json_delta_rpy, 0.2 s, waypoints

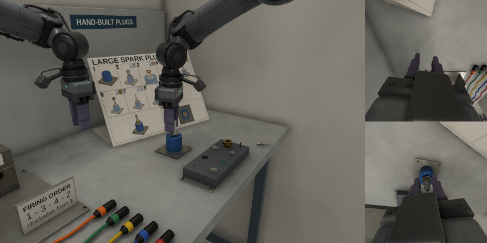R 442 -217 87, 0 0 -100, 90 -43 0, 32. L 441 40 112, 0 0 -100, -85 -52 0, 33. Base. Camera -300 -93 387, 91 -19 -36, -20 -98 1

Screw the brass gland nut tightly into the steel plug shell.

{"right": {"position": {"x": -1.3, "y": -3.9, "z": 18.0}, "rotation": {"roll": 0.0, "pitch": 0.0, "yaw": 1.0}}, "base": {"forward": -0.2, "left": 0.1, "turn_left": 0.0}}
